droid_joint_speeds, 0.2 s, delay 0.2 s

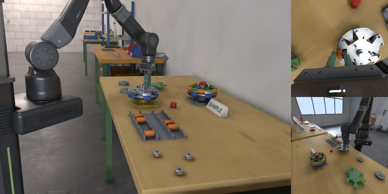R joints 23 43 91 0 46 48, 482 -247 79, 0 0 -100, -94 -33 0, 26. Torso joints 480. Base. Camera -584 -1010 388, 78 57 -27, 59 -80 3

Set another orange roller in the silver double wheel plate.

[0.08, -0.19, 0.04, 0.00, 0.16, -0.17, 0.69, 0.000, 0.000, 0.000, 0.00]
